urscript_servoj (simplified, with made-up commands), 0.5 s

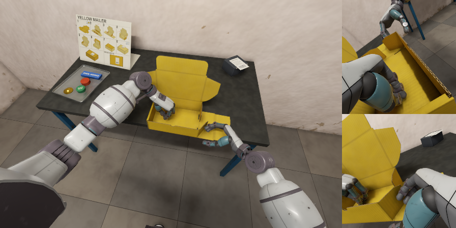R joints 2 33 -18 112 59 -30 33, 518 -90 826, 7 84 -53, 100 -8 1, 59, tips 21 18 153, 29 97 154, 6 98 154. L joints 36 30 -30 90 70 -81 -65, 608 145 802, 1 0 -100, 1 100 0, 0, tips 18 -55 151, 31 -59 153, 5 -63 153. Torso joints 549. Base. Head 11 54. Camera 123 14 1518, 57 12 -81, 20 -98 0
right: servoj([0.0316, 0.5733, -0.3177, 1.9532, 1.0374, -0.5305, 0.5749])
right: rq_move(129)
right: set_thumb([0.021, 0.018, 0.153])
right: set_index([0.029, 0.097, 0.154])
right: set_middle([0.006, 0.098, 0.154])
left: servoj([0.6265, 0.5229, -0.5215, 1.5794, 1.2299, -1.4205, -1.1337])
left: rq_move(255)
left: set_thumb([0.018, -0.055, 0.151])
left: set_index([0.031, -0.059, 0.153])
left: set_middle([0.005, -0.063, 0.153])
set_torso([0.549])
set_base([0.000, 0.000, 0.0000])
set_head([0.1995, 0.9502])

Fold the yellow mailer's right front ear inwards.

right: servoj([0.0723, 0.4065, -0.3483, 1.9435, 0.8323, -0.6109, 0.6482])
right: rq_move(126)
right: set_index([0.030, 0.099, 0.155])
left: servoj([0.6221, 0.5142, -0.5242, 1.5552, 1.2333, -1.4091, -1.1541])
left: set_thumb([0.025, -0.084, 0.137])
left: set_index([0.028, -0.042, 0.144])
left: set_middle([0.007, -0.054, 0.149])
set_base([0.000, 0.000, -0.0001])
